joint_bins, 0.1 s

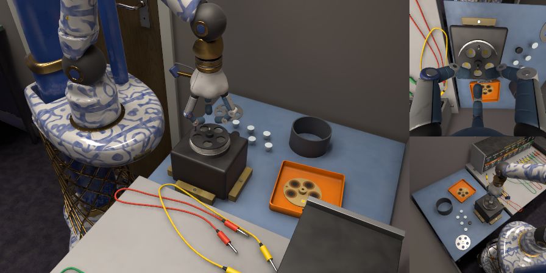R joints -35 6 -10 119 1 55 -59, 385 154 958, 0 0 -100, 13 99 0, 29, tips 0 -22 131, 20 12 131, -20 11 131. Torso joints 474. Base. Camera 921 -311 1516, -58 49 -65, 65 76 -1

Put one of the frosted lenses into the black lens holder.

128 128 128 128 128 128 128 32 128 128 128 128 128 128 128 128 128 128 128 128 128
